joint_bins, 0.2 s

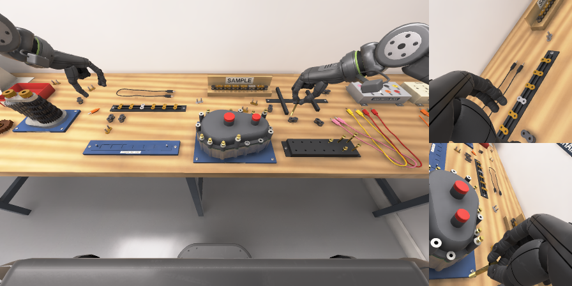R joints 119 71 -110 108 117 -53 -23, 500 -242 1060, 7 9 -99, 58 81 11, 0, tips 12 33 104, 20 46 105, 5 45 105, -9 36 47, -18 35 43. L joints 111 73 -97 95 98 -65 0, 543 361 1071, 0 -1 -100, -92 39 0, 46, tips 13 -10 104, 20 -69 105, 5 -68 105, -8 -34 55, -18 -33 50. Torso joints 687. Base. Head 0 53. Camera 127 0 1349, 60 0 -80, 0 -100 0

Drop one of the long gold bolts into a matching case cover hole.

127 101 125 122 123 142 148 0 128 128 128 127 127 128 128 128 128 128 128 128 128 128 128 128 128 128 128 128 128 128 147 128 128 128 128 128 128 128 128 128 128 128 128 128 128 128 129 128 128 128 128 128
